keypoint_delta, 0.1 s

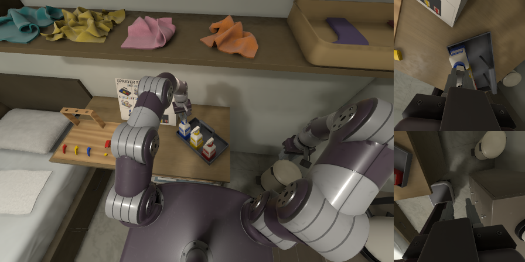R 400 627 273, 0 100 0, 99 0 -11, 31. L -80 700 556, 0 100 0, 96 0 27, 16. Base. Camera 909, 0 84 55, 100 0 0

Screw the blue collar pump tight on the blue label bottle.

R500500500 L500501500486500484516500512 B500500500
